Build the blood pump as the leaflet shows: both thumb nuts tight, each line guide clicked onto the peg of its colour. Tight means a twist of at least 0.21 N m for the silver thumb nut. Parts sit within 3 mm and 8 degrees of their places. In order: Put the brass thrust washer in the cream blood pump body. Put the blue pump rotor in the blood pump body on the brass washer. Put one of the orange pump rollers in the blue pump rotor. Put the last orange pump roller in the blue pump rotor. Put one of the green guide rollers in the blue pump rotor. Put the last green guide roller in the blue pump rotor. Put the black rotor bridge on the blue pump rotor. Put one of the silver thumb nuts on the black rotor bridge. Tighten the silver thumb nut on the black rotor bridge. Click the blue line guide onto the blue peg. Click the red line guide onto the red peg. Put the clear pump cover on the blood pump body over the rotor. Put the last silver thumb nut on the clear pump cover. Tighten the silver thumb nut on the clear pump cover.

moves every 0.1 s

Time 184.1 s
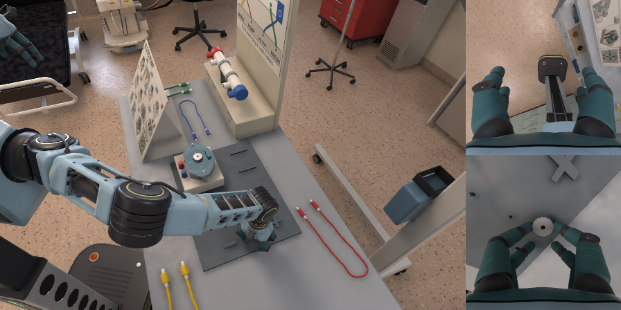C551 R515706328500600500585500447026t518479631i519521632m481520631r481479631e458608299 L324625445500600500599500484112t519566631i519434631m481434631r481566631e260602418

Rt500504499i500492498m500493498r500506499
Rt500511496i500481492m500484493r500516494
Rt500515494i500474488m500479490r500521491
Rt500512495i500479491m500487494r500513494
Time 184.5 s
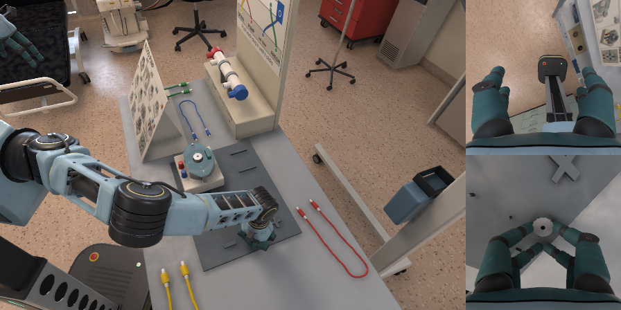C551 R515707328500600500585500447022t518481631i519519631m481505626r481493626e458608300 L324625445500600500599500484112t519566631i519434631m481434631r481566631e260602418

R499499499t500510496i500483493m500498499r500502499
Rt500508497i500485494m500501501r500498500
Rt500507498i500486495m500502501r500498501
R499498499t500508498
